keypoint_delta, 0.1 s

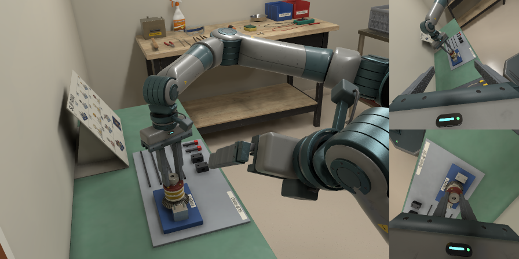R -108 565 791, 0 100 0, -82 0 -57, 33. L 69 337 479, -33 56 75, 91 40 11, 128. Base. Camera 685, -4 47 88, 100 8 0

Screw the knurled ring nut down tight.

R500500501500500469501500530 L500500500 B500500500
